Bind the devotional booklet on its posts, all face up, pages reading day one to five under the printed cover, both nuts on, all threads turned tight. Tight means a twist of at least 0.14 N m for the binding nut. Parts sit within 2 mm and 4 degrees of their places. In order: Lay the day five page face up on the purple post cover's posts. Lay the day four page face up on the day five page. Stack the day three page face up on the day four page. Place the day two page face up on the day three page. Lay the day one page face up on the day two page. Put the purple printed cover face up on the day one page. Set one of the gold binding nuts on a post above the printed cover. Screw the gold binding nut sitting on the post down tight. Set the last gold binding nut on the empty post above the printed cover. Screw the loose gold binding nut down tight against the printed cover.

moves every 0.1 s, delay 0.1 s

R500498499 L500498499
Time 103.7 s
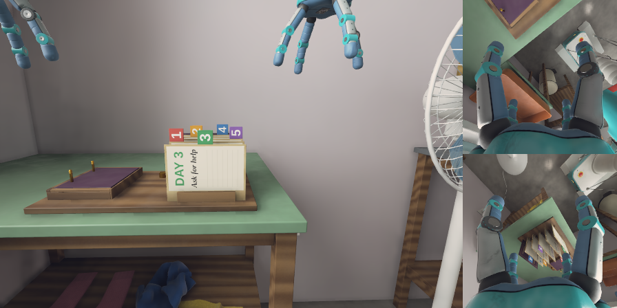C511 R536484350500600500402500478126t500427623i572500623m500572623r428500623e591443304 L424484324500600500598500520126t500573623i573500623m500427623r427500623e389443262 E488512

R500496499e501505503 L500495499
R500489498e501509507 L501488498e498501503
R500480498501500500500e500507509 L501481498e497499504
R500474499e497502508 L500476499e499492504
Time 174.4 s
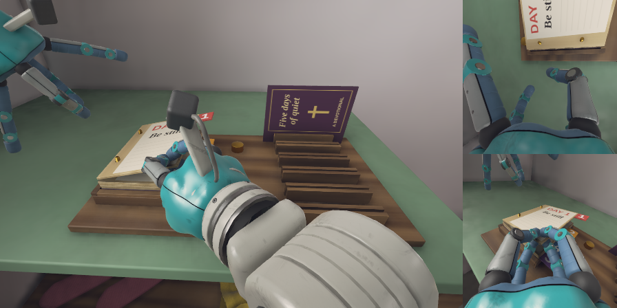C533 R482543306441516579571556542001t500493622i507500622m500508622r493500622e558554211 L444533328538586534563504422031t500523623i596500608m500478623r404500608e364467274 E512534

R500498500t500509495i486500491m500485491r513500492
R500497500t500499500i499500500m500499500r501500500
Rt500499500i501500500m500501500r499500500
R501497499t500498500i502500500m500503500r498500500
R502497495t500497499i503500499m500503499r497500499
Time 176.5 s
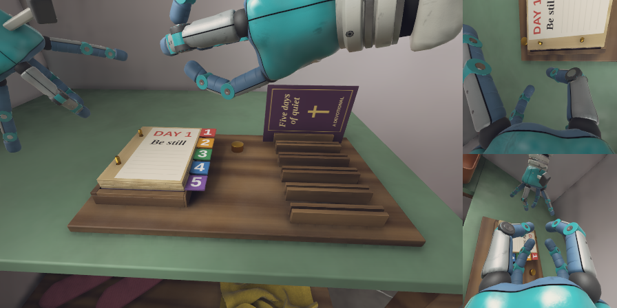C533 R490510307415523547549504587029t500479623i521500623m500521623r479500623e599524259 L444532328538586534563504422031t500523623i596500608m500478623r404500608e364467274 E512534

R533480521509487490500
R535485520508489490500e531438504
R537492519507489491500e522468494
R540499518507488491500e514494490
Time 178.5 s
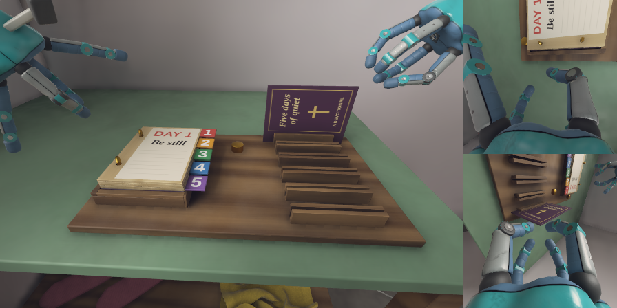C533 R559525343425567502456448573029t500479623i521500623m500521623r479500623e612491270 L444533328538586534563504422031t500523623i596500608m500478623r404500608e364467274 E512534

R495501499501500499500
R490504500t500502500i498500500m500498500r502500500
R487506500t500504498i494500497m500493497r508500497
R488508500t500502500i498500500m500497500r503500500
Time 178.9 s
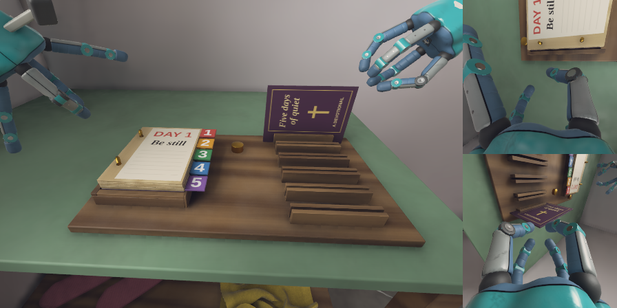C533 R556527343426567503455448573027t500480623i520500623m500520623r480500623e611492270 L444533328538586534563504422031t500523623i596500608m500478623r404500608e364467274 E512534

R488510500t500501500i498500500m500497499r503500499
R488510500t500506498i491500497m500491496r509500496
R489508500t500503501i497500501m500497501r503500501
R491506499
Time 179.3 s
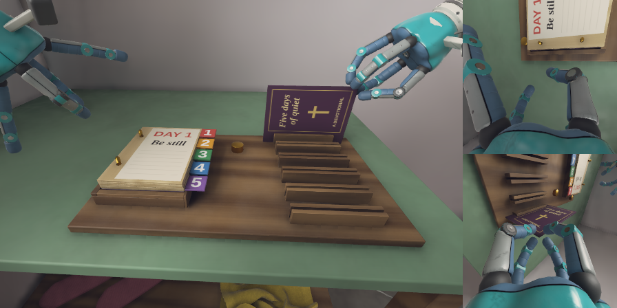C533 R551532343426567503455448573015t500484621i514500621m500513620r487500620e608495271 L444533328538586534563504422031t500523623i596500608m500478623r404500608e364467274 E512534

R495503499t500501502i500500503m500501503r500500503
R498500499t500504501i497500501m500497501r503500501
Rt500505500i495500500m500495500r505500500
Rt500505500i494500500m500495500r506500500
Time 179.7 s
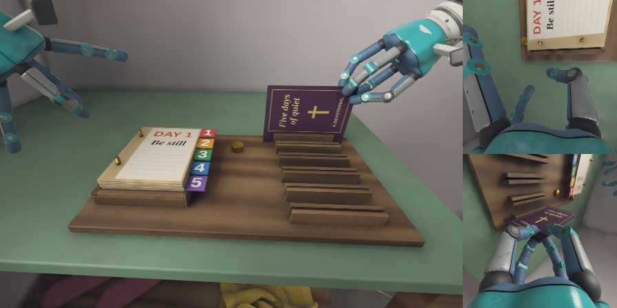C533 R549533343426567503455448573012t500487623i513500624m500513623r488500624e607496271 L444533328538586534563504422031t500523623i596500608m500478623r404500608e364467274 E512534

Rt500506500i494500500m500495500r506500500
Rt500501500i494500500m500494500r501500500
Rt500505496i491500495m500492495r509500494
Rt500513491i481500487m500482487r520500486
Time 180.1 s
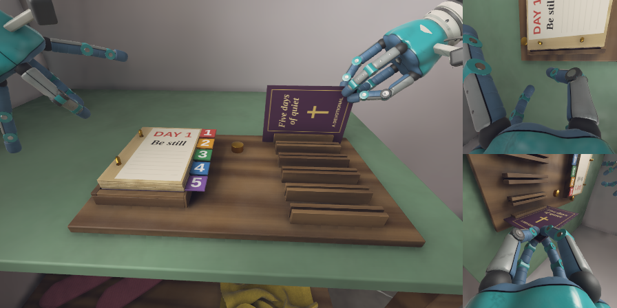C533 R549533343426567503455448573006t500490624i510500625m500510624r491500625e607496271 L444533328538586534563504422031t500523623i596500608m500478623r404500608e364467274 E512534

Rt500519487i473500479m500474479r528500479
Rt500518488i473500479m500474480r528500479
R500497499
R499491500r527500480
R499483500
